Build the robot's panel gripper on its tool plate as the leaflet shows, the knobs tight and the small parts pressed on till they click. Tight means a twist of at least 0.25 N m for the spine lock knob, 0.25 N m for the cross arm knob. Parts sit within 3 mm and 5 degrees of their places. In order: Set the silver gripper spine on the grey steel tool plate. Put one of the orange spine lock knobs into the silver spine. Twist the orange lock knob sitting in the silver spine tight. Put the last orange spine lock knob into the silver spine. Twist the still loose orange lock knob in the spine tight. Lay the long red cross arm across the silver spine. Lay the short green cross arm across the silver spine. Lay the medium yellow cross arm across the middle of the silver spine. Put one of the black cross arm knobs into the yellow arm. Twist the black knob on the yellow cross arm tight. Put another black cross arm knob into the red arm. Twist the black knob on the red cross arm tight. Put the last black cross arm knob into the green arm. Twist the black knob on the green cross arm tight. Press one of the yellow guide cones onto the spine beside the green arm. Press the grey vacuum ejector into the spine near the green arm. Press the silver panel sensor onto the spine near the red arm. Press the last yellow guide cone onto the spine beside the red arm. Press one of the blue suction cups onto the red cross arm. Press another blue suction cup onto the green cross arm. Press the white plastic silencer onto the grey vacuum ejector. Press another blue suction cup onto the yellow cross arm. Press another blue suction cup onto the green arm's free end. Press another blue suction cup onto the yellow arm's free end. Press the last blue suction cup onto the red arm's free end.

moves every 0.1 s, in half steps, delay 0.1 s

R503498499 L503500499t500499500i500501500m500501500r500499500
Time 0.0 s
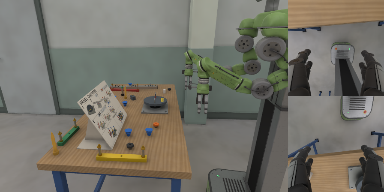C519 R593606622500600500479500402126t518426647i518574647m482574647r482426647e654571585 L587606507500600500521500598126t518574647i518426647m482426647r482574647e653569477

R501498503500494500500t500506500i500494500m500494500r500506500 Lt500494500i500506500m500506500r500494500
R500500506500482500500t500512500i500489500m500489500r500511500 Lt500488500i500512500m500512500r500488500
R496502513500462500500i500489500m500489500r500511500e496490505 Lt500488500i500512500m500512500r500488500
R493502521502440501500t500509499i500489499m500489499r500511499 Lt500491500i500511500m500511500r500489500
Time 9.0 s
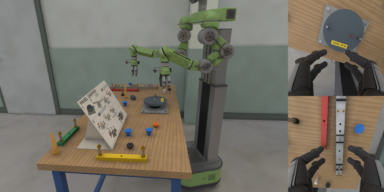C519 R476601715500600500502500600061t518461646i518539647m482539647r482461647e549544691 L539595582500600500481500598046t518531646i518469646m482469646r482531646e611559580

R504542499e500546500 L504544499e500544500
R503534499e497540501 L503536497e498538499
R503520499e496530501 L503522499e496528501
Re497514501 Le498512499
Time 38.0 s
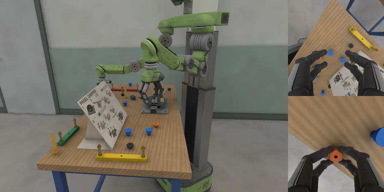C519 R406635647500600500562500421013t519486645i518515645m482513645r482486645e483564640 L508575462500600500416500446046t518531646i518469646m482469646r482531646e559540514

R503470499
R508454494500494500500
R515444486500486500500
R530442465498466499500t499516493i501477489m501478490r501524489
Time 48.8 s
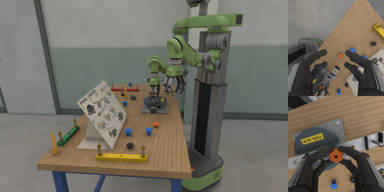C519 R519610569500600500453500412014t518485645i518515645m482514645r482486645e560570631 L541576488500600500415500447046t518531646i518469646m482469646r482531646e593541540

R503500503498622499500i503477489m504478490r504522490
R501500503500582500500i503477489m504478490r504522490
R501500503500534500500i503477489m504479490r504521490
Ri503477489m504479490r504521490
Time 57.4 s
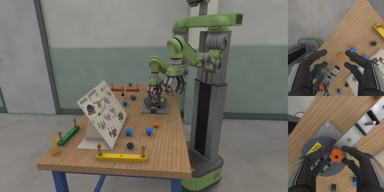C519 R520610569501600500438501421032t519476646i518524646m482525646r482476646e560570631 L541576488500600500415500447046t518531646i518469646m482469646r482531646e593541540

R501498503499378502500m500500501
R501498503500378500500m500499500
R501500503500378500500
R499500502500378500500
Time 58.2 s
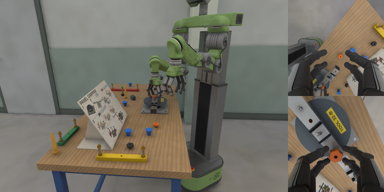C519 R520610569501600501582500442034t519475646i518525646m482525646r482476647e561563632 L541576488500600500415500447046t518531646i518469646m482469646r482531646e593541540

R501498503499378502500
R501500503499378502500e502496501
R501498503500378500500
R501498503500378500500e498500499
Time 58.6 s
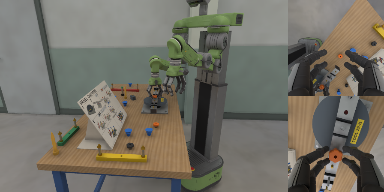C519 R520610569500600501597500525034t519475646i518525646m482525646r482476647e562560633 L542576488500600500415500447046t518531646i518469646m482469646r482531646e593541540

R501498503500378500500e500502500
R501500504500378500500
R501498503500378500500
R501498503500378500500
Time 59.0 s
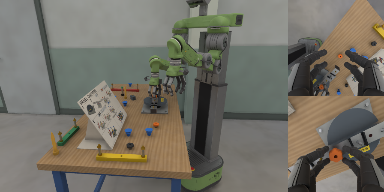C519 R520610569500600500543500590034t519475646i518525646m482525646r482476647e562559633 L541576488500600500415500447046t518531646i518469646m482469646r482531646e593541540

R501500503500378500500
R501498504498380499500
R501498504497378501500t499504500i500496500m500495500r500505500
R501498503499378502500t499509500i500490500m500490500
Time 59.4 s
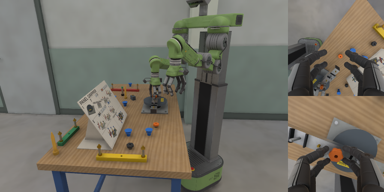C519 R520610569500600500460500592033t519475646i518525646m482524646r482476647e562555634 L541576488500600500415500447046t518531646i518469646m482469646r482531646e593541540

R501500503500394500500t500510500m500494500r500505500
R501498503500428500500t500504500i500496500m500495500r500505500
R501498503500484500500t500498500i500501500m500501500r500505500
R503500503500552500500t500503499i500493498m500494498r500506498
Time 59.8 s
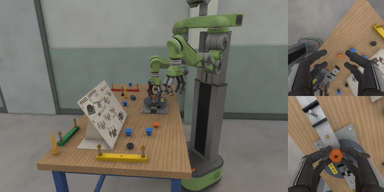C519 R520610569500600500414500552020t519482646i518519647m482518647r482483647e562553634 L541576488500600500415500447046t518531646i518469646m482469646r482531646e593541540

R501500503500604500500t500514495i500480492m500481492r500518492
R501498503500624500500t500520492i500472487m500472487r500524488
R501498503500626500500t500520491i500471485m500473486r500525487
R501498503498626499500t499520491m500474487
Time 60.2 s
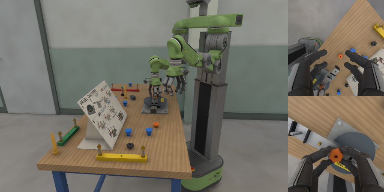C519 R520610569500600500466500594015t519484646i518516646m482514645r482487645e562557634 L541576488500600500415500447046t518531646i518469646m482469646r482531646e593541540

R501496503500626500500t499519491i500473486m500476488r500523488
R501496503500628500500t499517492i500475488m500478490r500521490
R501496503500628500500i500476489m500480491r500520491
R501496503500626500500
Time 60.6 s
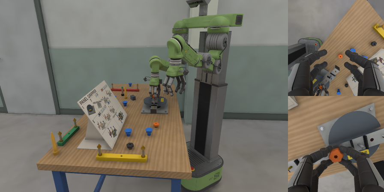C519 R520610569499600500553500585015t519485646i518515646m482513645r482487645e562562633 L541576488500600500415500447046t518531646i518469646m482469646r482531646e593541540

R501496504500626500500t499516493i500478490m500481491r500519491
R501496504500628500500
R503498505500628500500t499515493m500481492r500518492
R503498505500626500500i500479490m500482492
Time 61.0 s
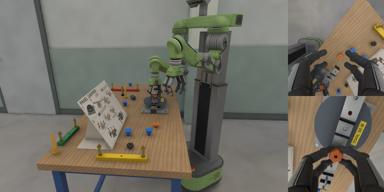C519 R520610569500600501599500512015t519484646i518515646m482514645r482486645e561566632 L541576488500600500415500447046t518531646i518469646m482469646r482531646e593541540

R503498505500626500500
R503498505498626499500e495506496
R503498505498626499500e494498498
R503498505501628498500e496494499
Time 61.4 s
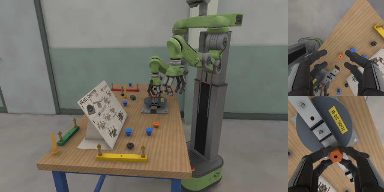C519 R519610569500600500564500423015t519485646i518515646m482514645r482486645e560570631 L541576488500600500415500447046t518531646i518469646m482469646r482531646e593540540

R505498506501628498500e497498497
R505498504500626500500e498498499
R505498504498626499500e500500500
R505496504498626499500e498500499
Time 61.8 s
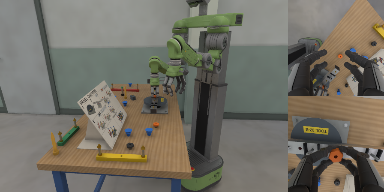C519 R519611569500600500479500402015t519485646i518515646m482514645r482486645e560570631 L541576488500600500415500447046t518531646i518469646m482469646r482531646e593541540

R505498504498626499500e498502499
R505498504500626500500
R505496504500626500500
R504498501500626500500t498515493i501478490m501481491r501517492
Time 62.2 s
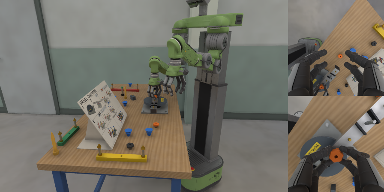C519 R519611570500600500411500455015t519485646i518516646m482514646r482487645e560572631 L541576488500600500415500447046t518531646i518469646m482469646r482531646e593541540

R504498501498604499500
R504496501498556499500i501478490m501480491r501518492
Rt499516493i501477490m501480491r501517492
R501496503500502500500t499514494i501479491m501482492r501515493
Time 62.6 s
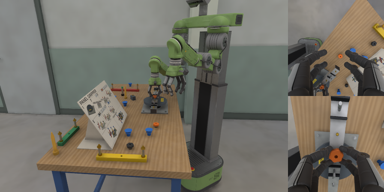C519 R520611570500600499400500502015t519485646i518516646m482514646r482487645e560575630 L541576489500600500415500447046t518531646i518469646m482469646r482531646e593541540

Rt499516493i501477490m501480491r501518492
Rt499509497i501487495m501488496r501510496
R504498501500498500500t500501500i500499500m500499500r500501500
Rt500499500i500501500m500501500r500499500
R502498501500494500500t500499500i500501500m500501500r500499500
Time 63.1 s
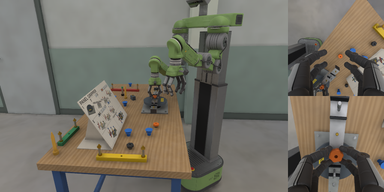C519 R520610570500600500400500502017t519484646i518517646m482515646r482486645e560575630 L541576488500600500415500447046t518531646i518469646m482469646r482531646e593541540

R501498503500472500500t500498499i500501499m500501499r500498499
R501498503500428500500t500498499i500502499m500502499r500497499
R502500501500394500500t499493500i500505500m500507500r500493500
R502498501500380500500i500506500m500508500r500491501
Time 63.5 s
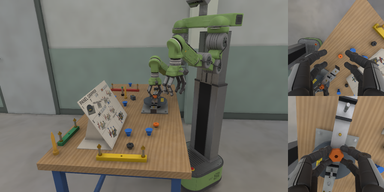C519 R520610569500600500405500468022t519481645i518520646m482518646r482483645e560573631 L541576488500600500415500447046t518531646i518469646m482469646r482531646e593541540

R501498503500378500500i500504501m500508501r500491502
R501498504500378500500m500503500r500496501
R501500504500378500500
R501500503500376500500m500499500r500501500
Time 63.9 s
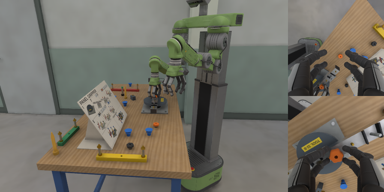C519 R520610569500600500453500412033t518476646i518525647m482526646r482474647e560570631 L542576488500600500415500447046t518531646i518469646m482469646r482531646e593541540

R501498503500376500500
R501498503500378500500
R501498503500378500500
R501498503500378500500
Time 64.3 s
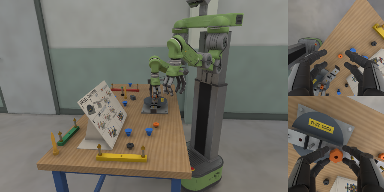C519 R520610569501600500547500412033t518476646i518524647m482525646r482475647e561565632 L541576488500600500415500447046t518531646i518469646m482469646r482531646e593541540

R501500503500378500500
R501498503499378502500
R501498503499378502500
R501498503500378500500
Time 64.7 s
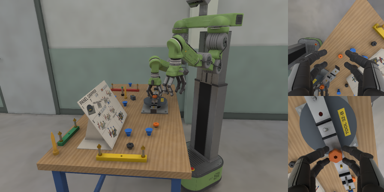C519 R520610569500600501595500469033t518476646i518524647m482525646r482475647e561562633 L541576488500600500415500447046t518531646i518469646m482469646r482531646e593541540

R501498503500376500500e500490500
R501498503500378500500e500500500
R501500503500378500500
R501500503500376500500
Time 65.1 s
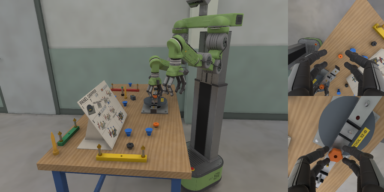C519 R520610569500600501579500562033t518476646i518524647m482525646r482475647e562559633 L541576488500600500415500447046t518531646i518469646m482469646r482531646e593541540

R501498504499378502500
R501498504499378502500
R501498503500378500500
R501500503500376500500
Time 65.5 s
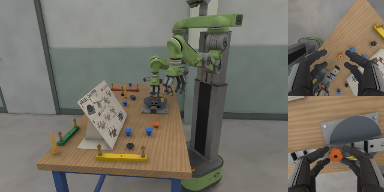C519 R520610569499600500514500599033t518476646i518524647m482525646r482475647e562557634 L541576488500600500415500447046t518531646i518469646m482469646r482531646e593541540

R501498503500376500500t500504501i500494500m500496501r500505500
R501498504500378500500t500510501m500490501r500510500
R501498503500394500500i500494500m500490500r500505500
R501500503500426500500t500506500i500494500m500494500r500505500
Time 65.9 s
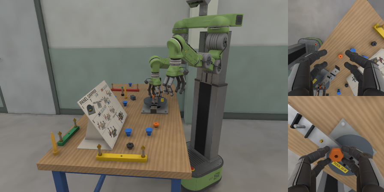C519 R520610569500600500426500567023t518481647i518520647m482520647r482481647e562553634 L541576488500600500415500447046t518531646i518469646m482469646r482531646e593541540

R501500503500482500500t500504498i500493498m500494498r500505498
R501500503498554499500t500512494i500481492m500483492r500517493
R501500503498604499500t500513493i500480491m500481491r500518492
R501498503500624500500t500511496i500484494m500484494r500513495
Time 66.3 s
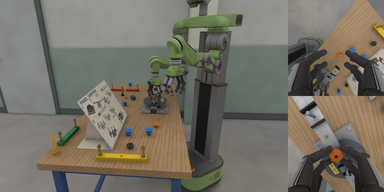C519 R520610569500600500422500563017t519484646i518517647m482516647r482484646e562554634 L541576488500600500415500447046t518531646i518469646m482469646r482531646e593541540

R503498503500628500500t499511495i500483493m500484493r500515494
R503498503500626500500t499514495i500479491m500480492r500519492
R501498503500626500500t499515494i500478490m500480491
R501498503500628500500t499514494
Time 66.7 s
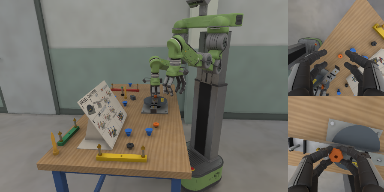C519 R520611569499600500499500600015t519485646i518516646m482514646r482485645e562559634 L541576488500600500415500447046t518531646i518469646m482469646r482531646e593541540

R503498503500628500500t499513494i500480491m500482492r500518492
R501498503500626500500i500481492m500483493r500517493
R501498503500626500500t499512494i500482492m500485493
R503496505500626500500t499512495r500516493
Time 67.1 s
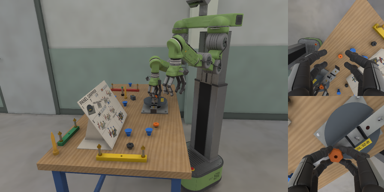C519 R520611569499600500578500562014t519485646i518516646m482514646r482485645e561564633 L541576488500600500415500447046t518531646i518469646m482469646r482531646e593541540

R503498505500626500500
R503498505498626499500t499513495m500484493r500518493
R503496505498626499500
R503498505500626500500e494508494
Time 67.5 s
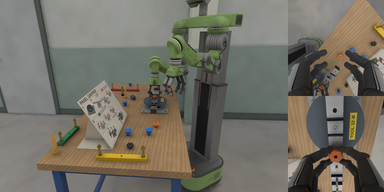C519 R520611569500600500595501467014t519485646i518516646m482514646r482485646e561570631 L541576488500600500415500447046t518531646i518469646m482469646r482531646e593541540

R503498503501626498500e495498494
R503498503501628498500e497496497
R503498505498626499500e498498499
R503498503498626499500t499512495i501483493m501485494r501517493
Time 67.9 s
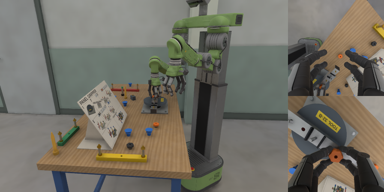C519 R519611569500600501533501406014t519485646i518516646m482514646r482485646e560570631 L541576488500600500415500447046t518531646i518469646m482469646r482531646e593541540

R503498503498626499500e496504499
R503498503500626500500i501483493m501485494r501516494e496500499
R503498503500626500500e498498499
R503498503498626499500t499511496i501483493m501485494r501515494
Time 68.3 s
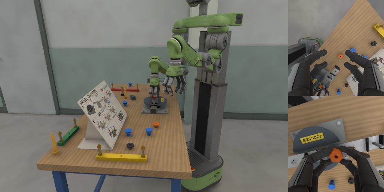C519 R519611569500600500457500410015t519486646i518516646m482514646r482485646e560570631 L541575489500600500415500447046t518531646i518469646m482469646r482531646e593540540

R503498503498628499500t499510496i501484493m501485494r501514494e495514496
R503498503500626500500i501484493m501486494r501514494
R503498503500604500500i501484493m501486494r501514494
R503498503498556499500i501484494m501486494r501513495
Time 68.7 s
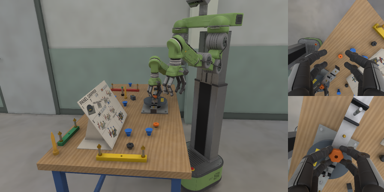C519 R520611570500600500403500477015t519486646i518517646m482515646r482485646e560573631 L541576488500600500415500447046t518531646i518469646m482469646r482531646e593541540

R501498503498518499500
R501498503500502500500t499508497i501487495m501488496r501511496
Rt499507497i501488495m501490496r501509496
Rt499506498i501489496m501491497r501508497
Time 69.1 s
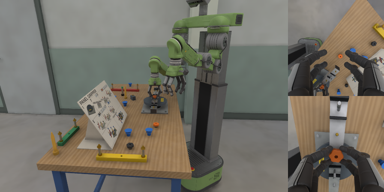C519 R520611569500600499400500503015t519486646i518517646m482515646r482485646e560575630 L541576488500600500415500447046t518531646i518469646m482469646r482531646e593541540

Rt499504499i501494498m501495498r501505498
Rt500501500i500499500m500499500r500501500
R503498503500498500500t500499500i500501500m500501500r500499500
R503498503500494500500i500501500m500501500r500499500
R501498503500472500500t500498500i500502500m500502500r500498500
R501498503500430500500t500497500r500498500
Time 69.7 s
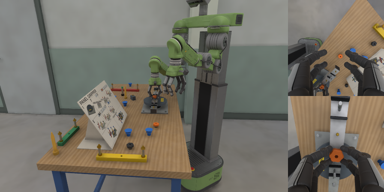C519 R520611569500600500400500499020t519484646i518519647m482517647r482483646e560574630 L541576488500600500415500447046t518531646i518469646m482469646r482531646e593541540

R501500503500394500500t500492500i500506500m500507500r500492500
R502498501500380500500t499491499i500507499m500508499r500493500
R501498503500376500500t499494500i500505500
R499498502500376500500t500498500i500501500m500503500
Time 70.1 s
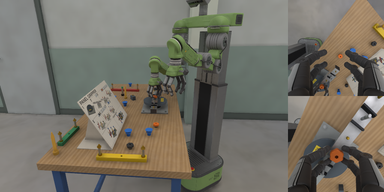C519 R520611569501600500426501432033t519476646i518525646m482523646r482477646e560570631 L541576488500600500415500447046t518531646i518469646m482469646r482531646e593541540

R501500503500378500500
R501498503500378500500t500501500
R501498503500376500500m500499500
R501500503500376500500
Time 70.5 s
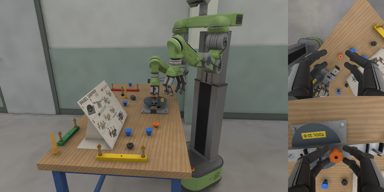C519 R520611569501600501494501400034t519475646i518525647m482525646r482475646e561567632 L541576488500600500415500447046t518531646i518469646m482469646r482531646e593541540

R501498503500376500500
R501498503500378500500
R501498503500378500500
R501498503500378500500
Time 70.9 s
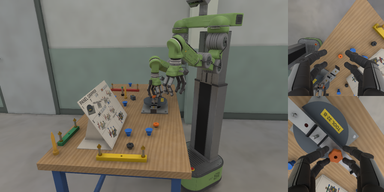C519 R520611569500600501580500440033t518475646i518525647m482525646r482475646e561563632 L541576488500600500415500447046t518531646i518469646m482469646r482531646e593541540

R501498504500378500500
R501500504500378500500
R499500502500378500500e500494500
R501498503500378500500e500500500
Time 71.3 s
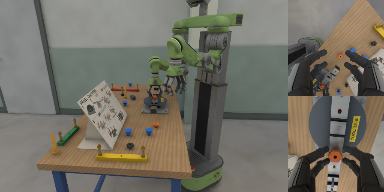C519 R520611570500600501599500512033t518475646i518525647m482525646r482475646e562560633 L541576488500600500415500447046t518531646i518469646m482469646r482531646e593541540

R501498503500378500500e500502500
R501498503500376500500e500504500
R501500503500376500500
R501498503498376499500e499502502 Le498498499
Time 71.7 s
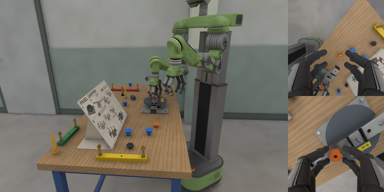C519 R520611569499600501545500589033t518475646i518525647m482525646r482475646e562560633 L541576488500600500415500447046t518531646i518469646m482469646r482531646e593541540

R501498503498378499500
R501500504500378500500
R501498504499378502500t500504500i500495500m500495500r500504500
R501498503500376500500t500510500i500489500m500490500r500509500
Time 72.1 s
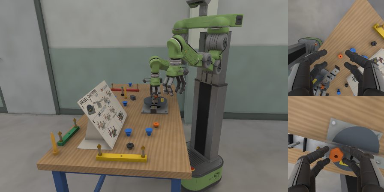C519 R520611569500600500471500596033t518475646i518525647m482525646r482475646e562559634 L541576489500600500415500447046t518531646i518469646m482469646r482531646e593540540

R499498502500394500500t500511500i500488500m500489500r500511500
R501498503500426500500t500503500i500497499m500497499r500503500
R501498503500482500500t500508496i500485493m500487494r500512495
R501500503500550500500t500517491i500472485m500475487r500524487
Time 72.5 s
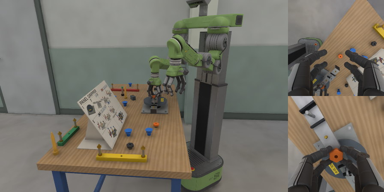C519 R520611569500600500415500552018t519484647i518518647m482516647r482483646e562555634 L541576488500600500415500447046t518531646i518469646m482469646r482531646e593540540

R501498503498600499500t500517491m500475487
R503496503497620501500t500519491i500471485m500473486r500525487
R503496503499622502500t499521489i500469483m500471484r500528485
R501496503500622500500t499522488i500467481m500470483r500530483
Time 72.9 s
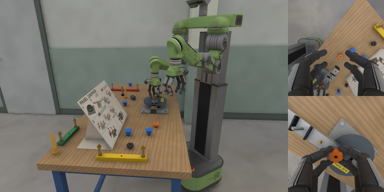C519 R520611570499600499464500593014t519485645i518515645m482513644r482486644e562560634 L541576488500600500415500447046t518531646i518469646m482469646r482531646e593540540

R501496503500622500500i500468481
R501496503500622500500
R501496503500622500500
R501496503500624500500
